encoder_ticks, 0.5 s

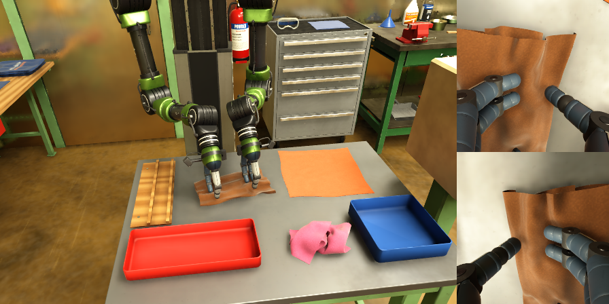R joints -38 8 98 -18 -59 -157, 521 73 880, 16 5 -99, -94 -30 -17, 26, tips 0 -22 145, 12 21 147, -12 21 147. L joints -12 -11 119 -25 -65 -148, 476 191 882, 15 5 -99, 94 30 16, 26, tips 0 22 145, 12 -22 147, -12 -21 147. Torso joints 657. Base. Camera 1353 162 1560, -84 -4 -54, -3 100 -4
1618,2134,3165,1843,1376,261,26,0,-22,145,12,21,147,-12,21,147,1912,1919,3400,1767,1314,360,26,0,22,145,12,-22,147,-12,-21,147,657,0,0,2048

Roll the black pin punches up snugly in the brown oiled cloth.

1605,2096,3210,1833,1365,273,26,0,-22,145,12,21,147,-12,21,147,1882,1878,3433,1744,1309,392,28,0,22,146,12,-22,147,-12,-23,147,657,0,0,2048
